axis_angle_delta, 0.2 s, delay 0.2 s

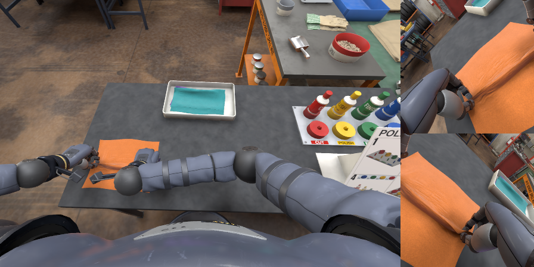R 337 196 870, 0 0 -100, 100 5 0, 0, tips 15 39 123, 17 54 125, 6 45 63, -10 43 56, -22 42 51. L 352 399 870, 0 0 -100, -98 19 0, 0, tips 16 -38 123, 17 -53 124, 7 -45 63, -10 -43 56, -22 -42 51. Base. Head 0 60. Camera 117 1 1503, 50 0 -87, 0 -100 0

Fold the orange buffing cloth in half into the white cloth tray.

right position: 0.0 0.0 1.7; rotation: -0.02 -0.90 -0.44 0.1; thumb: 0.3 2.5 -1.1; index: 0.5 -2.5 -1.3; middle: 0.0 0.0 0.0; ring: 0.0 0.0 0.0; little: 0.0 0.0 0.0
left position: 0.0 0.0 1.8; rotation: 0.01 -0.73 0.68 0.1; thumb: 0.3 -2.5 -1.1; index: 0.5 2.4 -1.2; middle: 0.0 0.0 0.0; ring: 0.0 0.0 0.0; little: 0.1 0.0 0.0
base: 0.0 0.0 0.0
head: 0.0 -0.1
